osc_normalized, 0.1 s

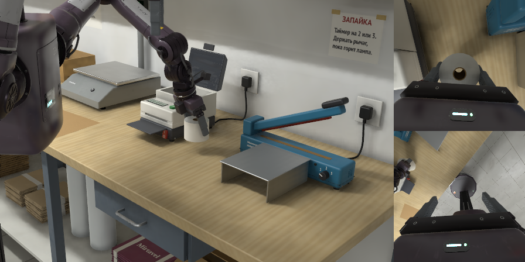R 373 53 1344, 0 0 -100, 0 -100 0, 110. L 473 418 961, 30 17 -94, 51 -86 1, 78. Camera 454 -1092 1530, 1 93 -36, 100 0 2

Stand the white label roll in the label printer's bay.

[-0.001, -0.001, 0.000, 0.000, 0.000, 0.000, -1.00, -0.007, 0.050, 0.142, 0.000, 0.011, 0.028, -0.24]
